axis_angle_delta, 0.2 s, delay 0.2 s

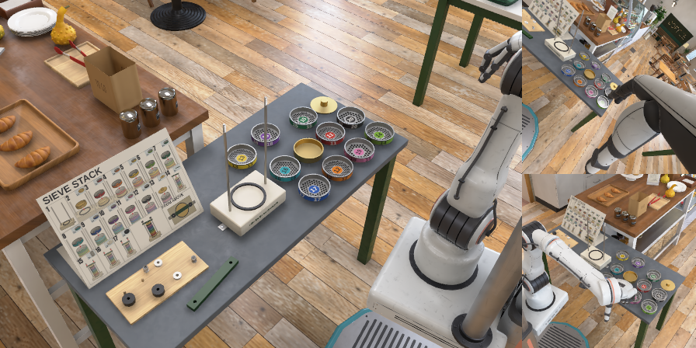R 82 -462 440, 0 0 -100, 100 0 0, 136, tips 21 -16 175, 34 148 177, 9 149 178, -14 57 94, -30 56 86. Base. Camera 31 904 1303, 38 -59 -72, -84 -54 0

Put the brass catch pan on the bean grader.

position: 0.1 -0.5 -0.2; rotation: 0.97 0.23 0.09 0.3; thumb: 0.0 0.0 0.0; index: 0.0 0.1 0.0; ring: 0.0 0.0 0.0; little: 0.0 0.0 -0.1
base: 1.9 -7.9 0.0
